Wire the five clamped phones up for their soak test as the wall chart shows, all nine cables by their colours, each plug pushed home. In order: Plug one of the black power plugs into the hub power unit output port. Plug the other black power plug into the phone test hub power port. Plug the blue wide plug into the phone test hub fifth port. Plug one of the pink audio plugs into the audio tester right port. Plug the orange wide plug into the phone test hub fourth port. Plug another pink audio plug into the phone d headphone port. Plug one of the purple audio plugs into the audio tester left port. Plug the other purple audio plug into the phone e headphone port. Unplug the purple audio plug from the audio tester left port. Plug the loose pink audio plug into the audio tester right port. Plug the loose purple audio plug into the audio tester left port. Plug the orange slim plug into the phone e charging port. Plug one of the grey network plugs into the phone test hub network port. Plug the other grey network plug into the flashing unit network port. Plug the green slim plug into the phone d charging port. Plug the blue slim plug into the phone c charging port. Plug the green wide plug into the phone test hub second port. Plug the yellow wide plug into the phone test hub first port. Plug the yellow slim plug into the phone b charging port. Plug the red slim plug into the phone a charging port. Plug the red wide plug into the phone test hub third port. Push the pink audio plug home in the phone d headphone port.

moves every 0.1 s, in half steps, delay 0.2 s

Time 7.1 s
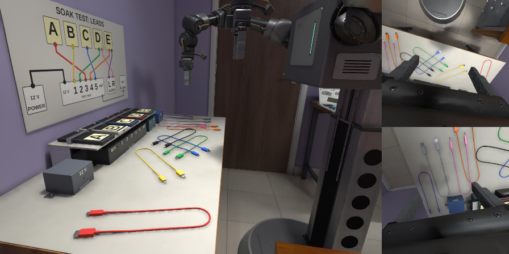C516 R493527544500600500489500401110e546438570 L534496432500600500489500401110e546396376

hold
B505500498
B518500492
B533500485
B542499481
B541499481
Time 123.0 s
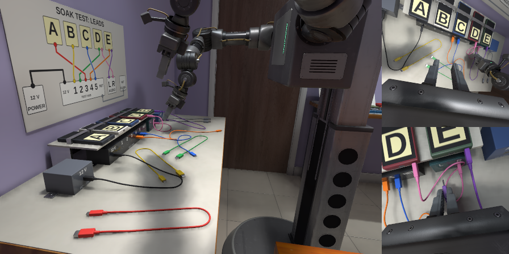C516 R467560501450586508517501599008e512466548 L473512428465588532516471595028e503440350

R536438582486498496500 L490554601490500507500e453506637
R540450592484500497500 L492554602490498507500e461516638
R541454595482500496500e583474629 L490556603488498508500e468524641
R539458594483498495500 L490556601488500508500e478530639
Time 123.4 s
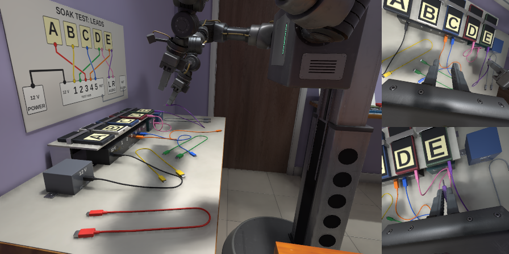C516 R473545513452588501516508598008e522457570 L471523449462588527517478596028e493442377

R540458592483498495500 L491556599490500509500e489532637
R542458593482498496500 L491556599490500509500
R543458596482498496500 L490556601490500507500
R540456597484498497500 L490556603489500506500
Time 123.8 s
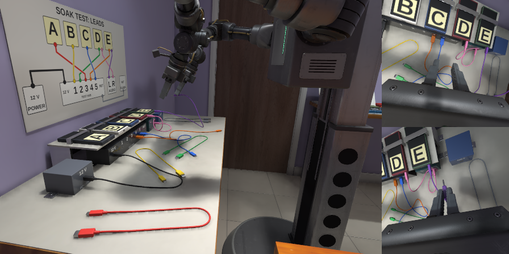C516 R481536532454588490516520597008e542455593 L469534469457588519517487598028e490449404

R539460590488500497500 L489558600490498507500
R535464579490500498500 L486560596490500507500
R525474557 L479566582492500508500
R511486529 L472570564493500506500
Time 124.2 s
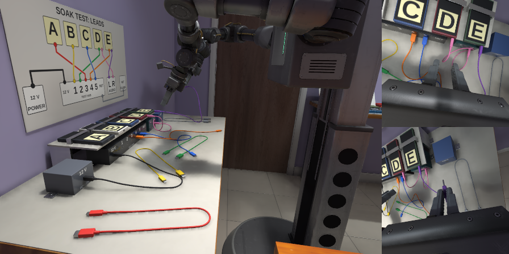C516 R489528550456587480516529594008e565456607 L467546489454588513517495598028e495459429

L469564541
Re496500498 L472550518499500502500e513552525
Re498492499 L479532502499500502500e501538507
Le499520497
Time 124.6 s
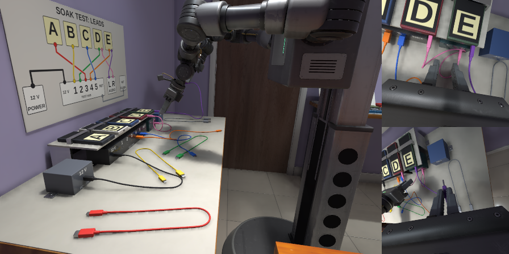C516 R492526556456587479516531594008e569456609 L462560502451587509517500599028e500471442

R503498499498500499500
hold
hold
hold
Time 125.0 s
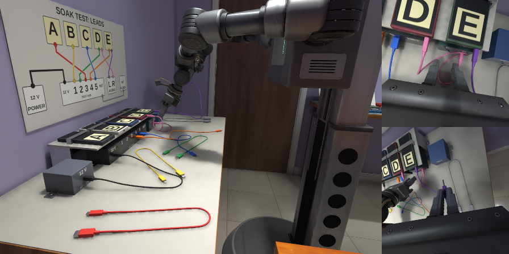C516 R492526556457587478516531594008e569455609 L461562501451587508517500599028e500473442

hold
R500500500 L500500500
L500502500
L493516495
L485530489
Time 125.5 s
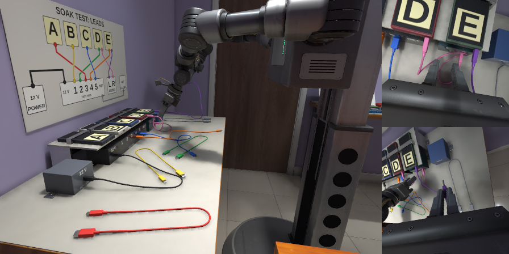C516 R492526556457587478516531594008e569455609 L461562501451587508517500599028e500474442

L480542487
L477548488
L478544495e503546497
L482534501e505542498
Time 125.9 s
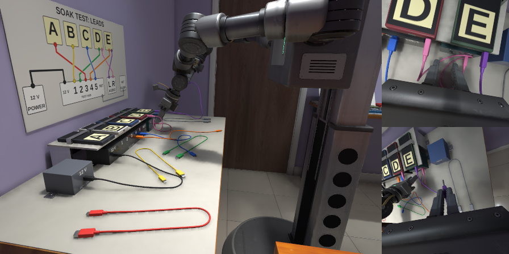C516 R492526556457587478516531594008e569455609 L457569499451587508517500599028e500479441

L487524501
L491516500
L496510500
hold
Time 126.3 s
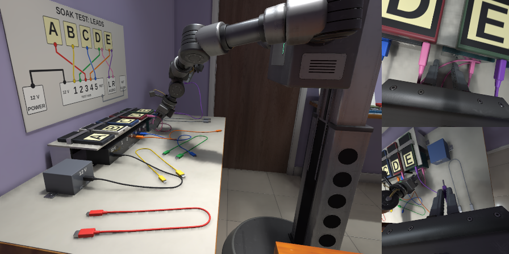C516 R492526556457587478516531594008e569455609 L454575499451587508517500599028e501485441

hold
L500500500500500500497
hold
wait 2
L500498500500500500497
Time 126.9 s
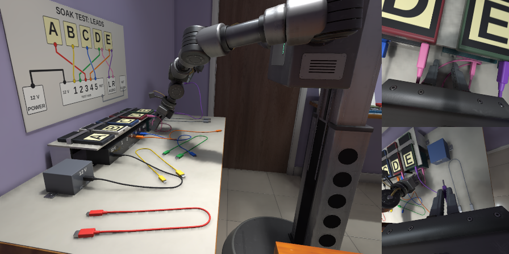C516 R492526556457587478516531594008e569455609 L454576499451587508517500599025e501486441

hold
L500500500500500500497
hold
L501500498500500500497
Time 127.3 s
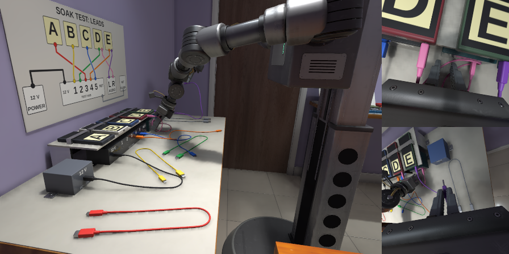C516 R492526556457587478516531594008e569455609 L454576500451587508517500599019e501486441

hold
L500498500500500500497
L500500500
L500500500500500500497
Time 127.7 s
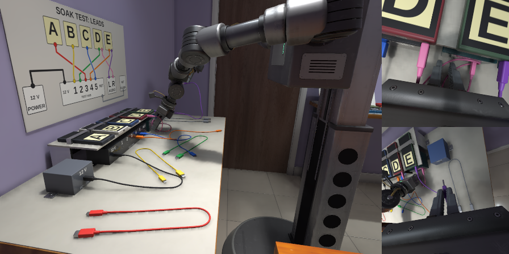C516 R492526556457587478516531594008e569455609 L454576499451587508517500599013e501486441

hold
L500500500500500500497
hold
L501500498500500500497
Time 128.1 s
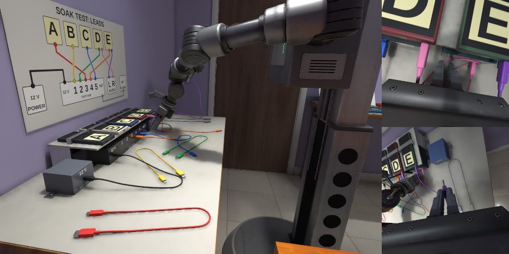C516 R492526556457587478516531594008e569455609 L454576500451587508517500599005e501486442

hold
hold
hold
hold
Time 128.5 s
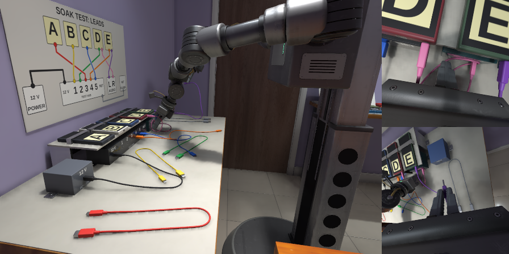C516 R492526556457587478516531594008e569455609 L454576499451587508517500599000e501486441

L508496501500504491521
L518494504497510483500
L522492505495514476500
L524492504494516473500
L523490503494514473500
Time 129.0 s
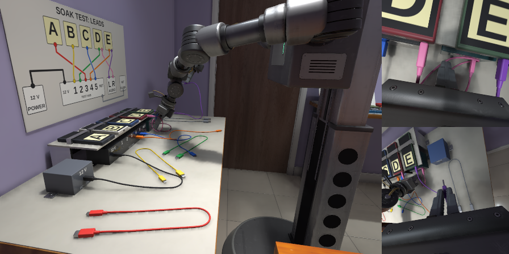C516 R492526556457587478516531594008e569455609 L456575500460591509523500597016e501484441

L523492503493512477500
L516494503496508485500
hold
hold
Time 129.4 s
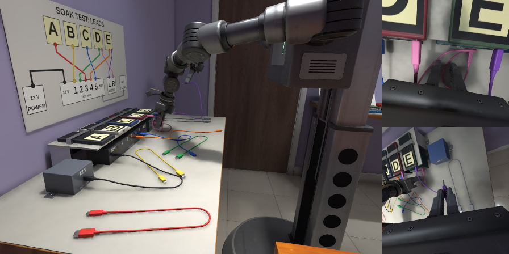C516 R492526556457587478516531594008e569455609 L460573501474596508530500595021e503483445

L498500499
hold
hold
L503506499
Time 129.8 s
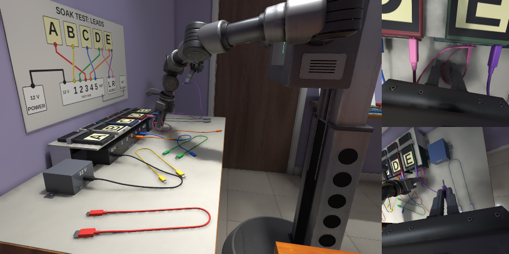C516 R492526556457587478516531594008e569455609 L461573501476597508531500595021e503483445

L503512497
L504516495
L506518496
L505518498
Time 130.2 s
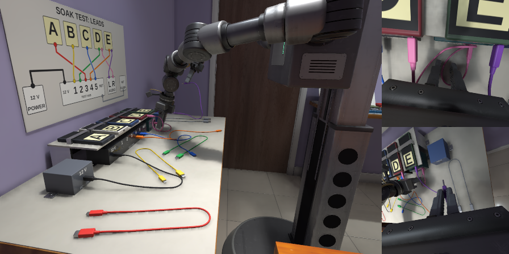C516 R492526556457587478516531594008e569455609 L461575500475597508531500595021e503484444

L505514498
L503508499
hold
hold
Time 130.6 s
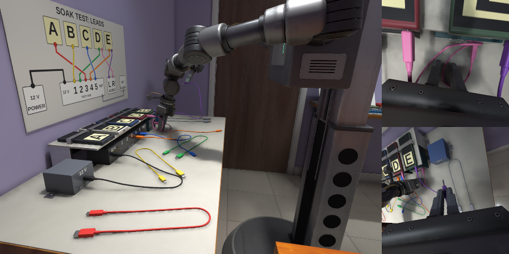C516 R492526556457587478516531594008e569455609 L462578500475597508531500595021e503486444

L500498500500500500497
L500498500500500500496
hold
L501500498500500500497
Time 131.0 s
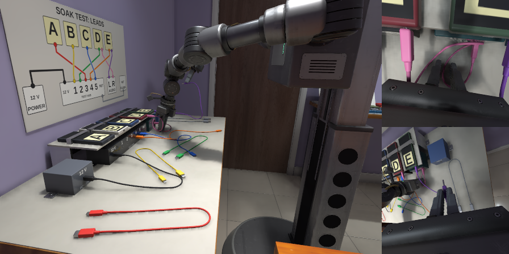C516 R492526556457587478516531594008e569455609 L462578500475597508531500595017e503486444

hold
L500500500500500500497
L500500500
L500500500500500500497
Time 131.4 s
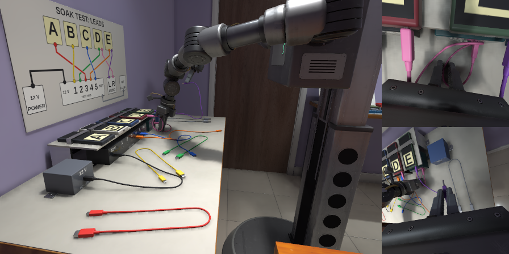C516 R492526556457587478516531594008e569455609 L462578500475597508531500595011e503486444

hold
L500500500500500500497
hold
hold
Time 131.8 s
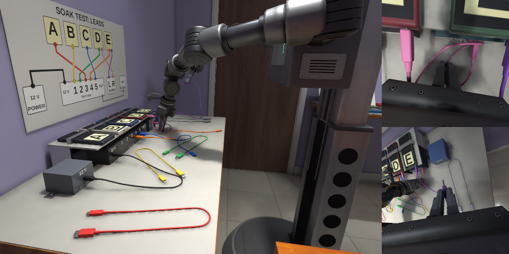C516 R492526556457587478516531594008e569455609 L462578500475597508531500595003e503486444

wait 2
L506496501500500500508
L513494501
L523490502
L530488502
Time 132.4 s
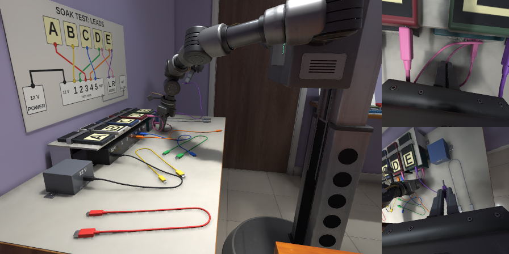C516 R492526556457587478516531594008e569455609 L463578500475597508531500595003e503485444

L536488503
L538490504
L540492503
L540494503
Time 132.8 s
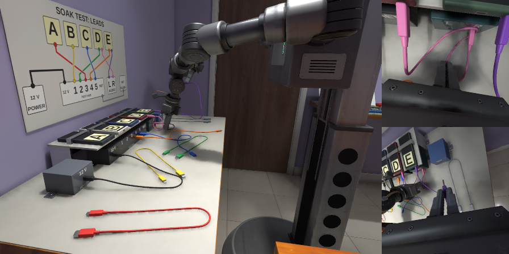C516 R492526556457587478516531594008e569455609 L470576501475597508531500595003e501483442

L539494502
L536496503
L528496501
L522498501
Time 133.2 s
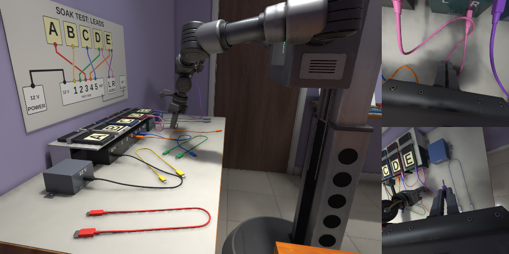C516 R492526556457587478516531594008e569455609 L477574501475597508531500595003e500482441

L511498500
hold
hold
hold
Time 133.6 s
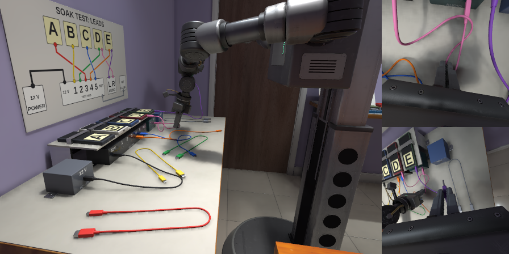C516 R492526556457587478516531594008e569455609 L480574502475597508531500595003e500482441

L510500498
L519502497
L527506494
L534510493
L533512490
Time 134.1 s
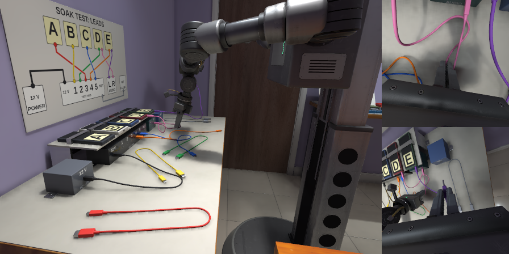C516 R491526556457588478516531594008e569455609 L482575501475596508530500595003e500483440

L530512491499502497513
L516506494
hold
hold
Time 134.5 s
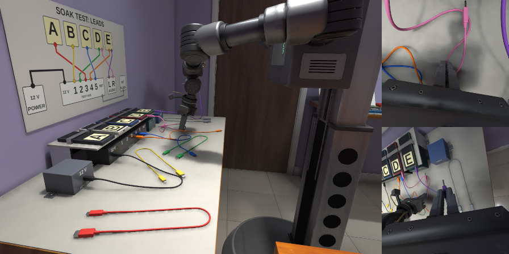C516 R492526556457587478516531594008e569455609 L487577500475597508531500595016e500485440

hold
hold
L501498498
L503490499
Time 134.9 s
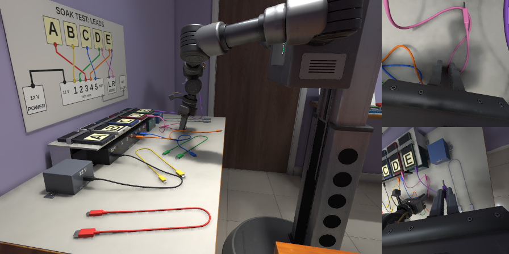C516 R492526556457587478516531594008e569455609 L487577500476597508531500595016e500485440

L505478498
L511458496
L516444494e492458494
L518432495e492448494
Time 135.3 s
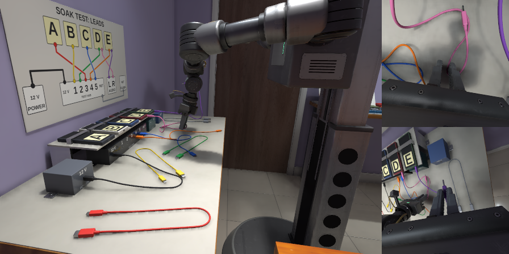C516 R492526556457587478516531594008e569455609 L488573500475597508531500595016e499482439

L518430495e493440495
L512454497e497456501
L505480498
hold
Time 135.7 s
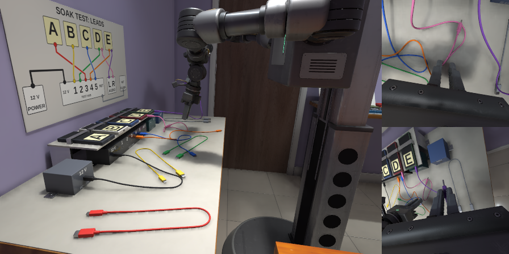C516 R492526556457587478516531594008e569455609 L491560499475596508531500595016e498471438

hold
hold
L492474499503512508503
L482448496506524516500
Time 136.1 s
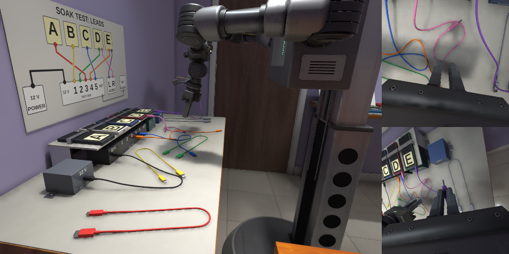C516 R492526556457587478516531594008e569456609 L491560499475597508531500595016e498471438

L463442490510536522500
L450460484512542523500
L440484482515544524500
L442506487518546523500
